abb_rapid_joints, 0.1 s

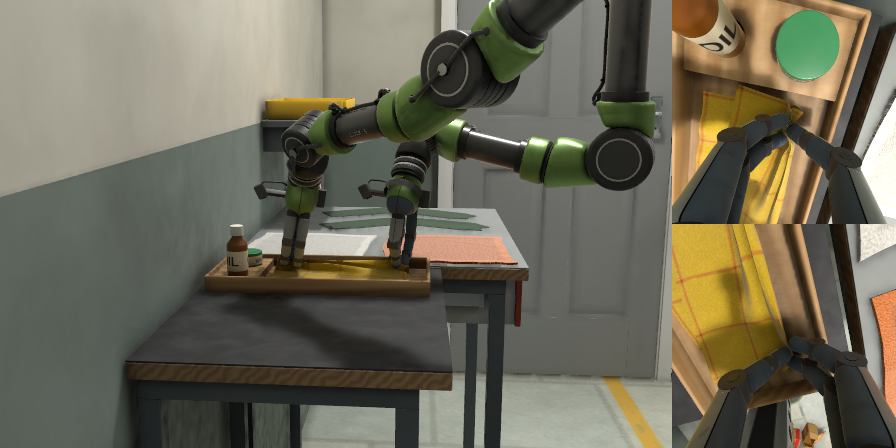R joints 15 -8 110 41 -98 90, 434 -239 835, 10 -2 -99, -16 -99 0, 0, tips 0 -1 144, 12 14 145, -12 9 148. L joints -38 45 33 28 -45 120, 622 -223 835, 17 3 -99, 17 -99 0, 0, tips 0 11 146, 12 -3 146, -12 -2 147. Torso joints 658. Base. Camera 316 1102 1154, 16 -97 -19, -99 -17 -1
T_ROB_R: MoveAbsJ [14.7,-8.0,110.0,40.7,-97.8,89.8], vmax, fine, tool0;
T_ROB_R: g_MoveTo 0.0;
T_ROB_R: Set_thumb [0.0,-0.6,144.3];
T_ROB_R: Set_index [11.5,13.7,144.7];
T_ROB_R: Set_middle [-11.5,9.0,147.8];
T_ROB_L: MoveAbsJ [-37.8,45.3,32.9,28.2,-45.2,119.6], vmax, fine, tool0;
T_ROB_L: g_MoveTo 0.0;
T_ROB_L: Set_thumb [0.0,11.0,145.5];
T_ROB_L: Set_index [11.5,-3.5,146.0];
T_ROB_L: Set_middle [-11.5,-2.4,146.7];
Set_torso [658.1];
Set_base [0.0,0.0,0.0];

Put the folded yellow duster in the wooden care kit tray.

T_ROB_R: Set_thumb [0.0,9.8,138.7];
T_ROB_R: Set_index [11.5,11.6,144.1];
T_ROB_R: Set_middle [-11.5,-5.5,141.8];
T_ROB_L: MoveAbsJ [-37.8,45.0,33.4,28.1,-45.4,119.7], vmax, fine, tool0;
T_ROB_L: g_MoveTo 0.1;
T_ROB_L: Set_thumb [0.0,-2.3,139.7];
T_ROB_L: Set_index [11.5,4.9,142.4];
T_ROB_L: Set_middle [-11.5,7.7,141.7];
Set_base [0.1,0.0,0.0];
